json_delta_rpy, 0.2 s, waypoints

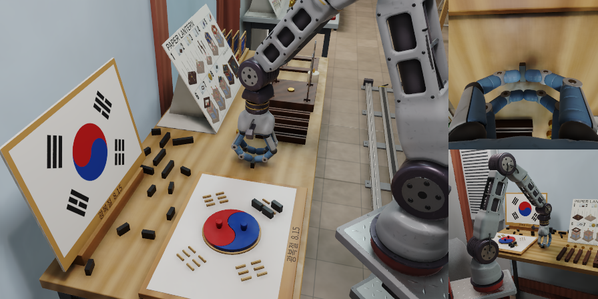R 481 -393 13, 0 1 -100, 72 -69 0, 5, tips 18 -11 130, 18 10 130, -18 7 130, -18 -7 130. Base. Camera 1004 362 666, -41 -72 -57, -87 49 0

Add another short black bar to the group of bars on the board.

{"arm": {"position": {"x": 0.0, "y": 0.0, "z": 1.5}, "rotation": {"roll": 0.0, "pitch": 0.0, "yaw": 0.8}, "grip": 0.00, "thumb": {"thumb_x": 0.0, "thumb_y": 3.9, "thumb_z": -2.1}, "index": {"index_x": 0.0, "index_y": -5.1, "index_z": -2.5}, "middle": {"middle_x": 0.0, "middle_y": -3.1, "middle_z": -1.8}, "ring": {"ring_x": 0.0, "ring_y": 3.1, "ring_z": -1.8}}, "base": {"forward": -0.2, "left": -0.2, "turn_left": 0.0}}
